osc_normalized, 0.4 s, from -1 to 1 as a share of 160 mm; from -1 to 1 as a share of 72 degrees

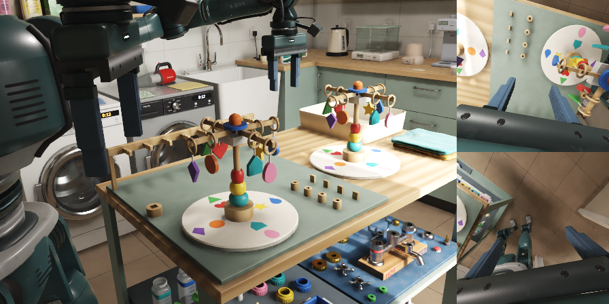R 339 -271 1237, 0 0 -100, 0 -100 0, 110. L 553 374 1168, -1 -1 -100, -76 -64 1, 60. Base. Camera 489 -680 1372, -8 94 -34, 100 6 -5

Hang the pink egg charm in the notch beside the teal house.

[0.000, 0.000, 0.000, 0.000, 0.000, 0.000, -1.00, 0.037, 0.218, 0.029, 0.000, 0.000, 0.000, -0.10, 0.000, 0.000, 0.000]
